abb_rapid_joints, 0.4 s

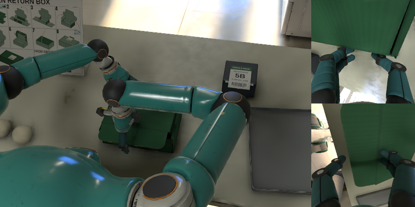R joints 86 37 -74 112 69 -89 91, 407 -22 115, 15 0 -99, 99 3 15, 83, tips 0 -51 146, 12 49 147, -12 50 146. L joints 83 32 -69 57 90 -63 -52, 616 47 62, 10 -34 -93, 1 94 -34, 39, tips 0 29 145, 12 -28 146, -12 -27 147. Torso joints 461. Base. Camera -245 -333 1061, 63 21 -75, 25 -97 -6
T_ROB_R: MoveAbsJ [85.8,36.7,-74.2,111.6,68.6,-88.8,90.6], vmax, fine, tool0;
T_ROB_R: g_MoveTo 83.2;
T_ROB_R: Set_thumb [0.0,-51.1,145.8];
T_ROB_R: Set_index [11.5,48.7,146.6];
T_ROB_R: Set_middle [-11.5,49.7,146.5];
T_ROB_L: MoveAbsJ [82.6,31.6,-69.0,56.5,89.7,-62.8,-52.3], vmax, fine, tool0;
T_ROB_L: g_MoveTo 39.2;
T_ROB_L: Set_thumb [0.0,28.6,145.5];
T_ROB_L: Set_index [11.5,-28.0,146.3];
T_ROB_L: Set_middle [-11.5,-27.5,146.5];
Set_torso [460.7];
Set_base [0.0,0.0,0.0];

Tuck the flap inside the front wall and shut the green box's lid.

T_ROB_R: MoveAbsJ [86.4,35.5,-71.6,102.7,78.2,-89.7,82.4], vmax, fine, tool0;
T_ROB_R: g_MoveTo 83.3;
T_ROB_R: Set_thumb [0.0,-51.3,145.7];
T_ROB_R: Set_index [11.5,48.5,145.7];
T_ROB_R: Set_middle [-11.5,49.6,146.5];
T_ROB_L: g_MoveTo 39.5;
T_ROB_L: Set_thumb [0.0,28.7,145.4];
T_ROB_L: Set_index [11.5,-28.2,146.2];
T_ROB_L: Set_middle [-11.5,-27.3,146.5];
